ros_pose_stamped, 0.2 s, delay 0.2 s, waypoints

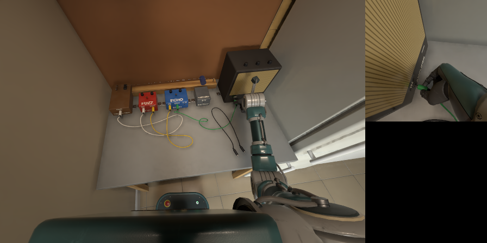R 612 -327 40, 57 40 -72, 9 -90 -43, 1, tips 14 35 124, 16 57 125, 7 44 63, -10 42 57, -22 42 51. Base. Head -1 59. Camera 119 -6 669, 51 -1 -86, -2 -100 0
pose: {position: {x: 0.6122, y: -0.3274, z: 0.0401}, orientation: {x: -0.926, y: 0.023, z: -0.303, w: 0.223}}
gripper: {position: 0.0006}
thumb: {thumb_x: 0.0145, thumb_y: 0.0353, thumb_z: 0.1236}
index: {index_x: 0.0162, index_y: 0.0573, index_z: 0.1249}
middle: {middle_x: 0.0067, middle_y: 0.0445, middle_z: 0.0630}
ring: {ring_x: -0.0104, ring_y: 0.0421, ring_z: 0.0566}
little: {little_x: -0.0218, little_y: 0.0418, little_z: 0.0511}
base: {forward: 0.0000, left: 0.0000, turn_left: 0.000}
head: {pan: -0.022, tilt: 1.030}

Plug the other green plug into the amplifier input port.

pose: {position: {x: 0.6155, y: -0.3257, z: 0.0397}, orientation: {x: -0.926, y: 0.022, z: -0.304, w: 0.223}}
gripper: {position: 0.0004}
thumb: {thumb_x: 0.0138, thumb_y: 0.0348, thumb_z: 0.1236}
index: {index_x: 0.0160, index_y: 0.0575, index_z: 0.1250}
middle: {middle_x: 0.0067, middle_y: 0.0445, middle_z: 0.0629}
ring: {ring_x: -0.0097, ring_y: 0.0416, ring_z: 0.0569}
little: {little_x: -0.0211, little_y: 0.0409, little_z: 0.0520}
base: {forward: 0.0001, left: 0.0001, turn_left: 0.000}
head: {pan: -0.033, tilt: 1.026}
